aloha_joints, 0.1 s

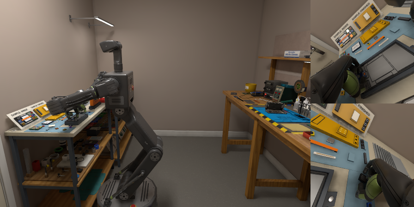R joints 90 47 -116 128 -142 84 -65, 421 -199 -4, 0 -1 -100, 92 -39 0, 19, tips 17 23 106, 17 70 107, 6 43 74, -10 40 66, -22 39 60. L joints 73 31 -91 132 36 -98 96, 380 57 31, 0 0 -100, -100 2 0, 6, tips 18 -31 107, 18 -60 109, 6 -45 63, -10 -43 56, -22 -42 51. Torso joints 429. Base. Camera -300 1425 518, 4 -97 -25, -100 -4 -1
[1.277, 0.543, -1.594, 2.302, 0.624, -1.704, 1.684, 0.06, 0.018, -0.031, 0.107, 0.018, -0.060, 0.109, 0.006, -0.045, 0.063, -0.010, -0.043, 0.056, -0.022, -0.042, 0.051, 1.578, 0.823, -2.023, 2.237, -2.475, 1.466, -1.137, 0.20, 0.017, 0.023, 0.106, 0.017, 0.070, 0.107, 0.006, 0.043, 0.074, -0.010, 0.040, 0.066, -0.022, 0.039, 0.060, 0.429, 0.000, 0.000, 0.000]

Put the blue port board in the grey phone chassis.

[1.271, 0.537, -1.598, 2.298, 0.618, -1.702, 1.686, 0.00, 0.018, -0.035, 0.104, 0.019, -0.053, 0.105, 0.006, -0.045, 0.063, -0.011, -0.042, 0.057, -0.022, -0.042, 0.051, 1.575, 0.823, -2.024, 2.232, -2.473, 1.462, -1.138, 0.21, 0.016, 0.023, 0.106, 0.016, 0.073, 0.109, 0.006, 0.044, 0.075, -0.010, 0.040, 0.066, -0.021, 0.039, 0.060, 0.429, 0.000, 0.000, 0.000]
